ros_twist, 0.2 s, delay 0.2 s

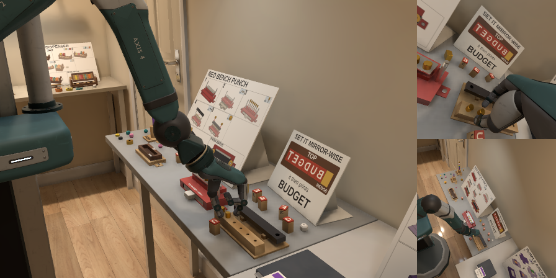R 239 494 42, 0 0 -100, 37 93 0, 10, tips 15 29 125, 16 65 126, 6 44 74. Base. Camera 897 98 474, -84 45 -32, 48 88 -3

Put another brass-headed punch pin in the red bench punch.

twist: {linear: {x: 0.000, y: 0.000, z: 0.000}, angular: {x: 0.00, y: 0.00, z: 0.00}}
gripper: {position: 0.000}
thumb: {thumb_x: -0.005, thumb_y: 0.026, thumb_z: 0.000}
index: {index_x: 0.000, index_y: -0.021, index_z: 0.001}
middle: {middle_x: 0.000, middle_y: 0.000, middle_z: 0.000}
cmd_vel: {linear: {x: 0.000, y: 0.000}, angular: {z: 0.00}}
